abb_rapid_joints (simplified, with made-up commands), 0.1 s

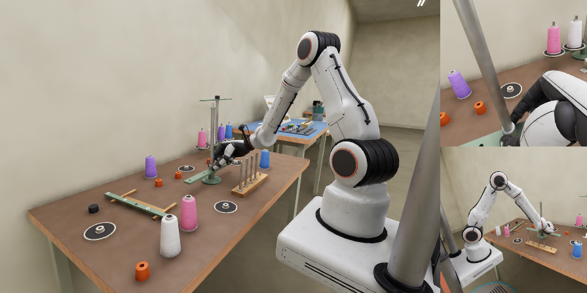R joints 30 30 117 94 45 -94, 672 -115 81, 31 64 -70, 90 -44 0, 10, tips 21 44 176, 22 86 178, 10 64 89, -14 61 80, -31 59 72. Torso joints 438. Base. Camera -11 640 458, 62 -73 -27, -76 -65 3
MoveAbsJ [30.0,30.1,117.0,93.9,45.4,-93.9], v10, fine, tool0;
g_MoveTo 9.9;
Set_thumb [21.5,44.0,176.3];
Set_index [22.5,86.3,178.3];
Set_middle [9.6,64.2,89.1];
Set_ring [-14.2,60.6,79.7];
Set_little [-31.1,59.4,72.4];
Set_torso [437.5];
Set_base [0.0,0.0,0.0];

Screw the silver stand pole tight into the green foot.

MoveAbsJ [30.1,30.0,117.0,93.7,45.5,-93.7], v30, fine, tool0;
g_MoveTo 11.0;
Set_thumb [21.4,43.0,176.3];
Set_index [22.3,86.7,178.1];
Set_middle [9.5,64.3,89.2];
Set_ring [-14.9,60.3,80.1];
Set_little [-30.3,58.9,72.8];
Set_base [0.1,0.1,0.0];
